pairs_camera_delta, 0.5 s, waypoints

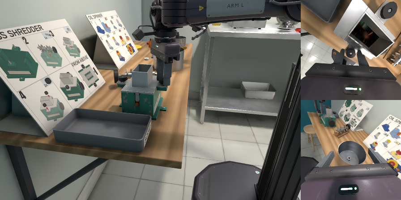R 179 -354 1133, -73 60 -33, -69 -60 42, 110. L 41 -66 699, -1 90 43, -38 -40 83, 40. Base. Camera 351, 1 -90 -43

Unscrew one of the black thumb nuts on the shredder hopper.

R: position x=+0 y=+0 z=+0 | L: position x=+1 y=+0 z=+0 rotation rx=-0.4 ry=+50.4 rz=+23.8 | base forward=+0 left=+0 turn_left=+0.0
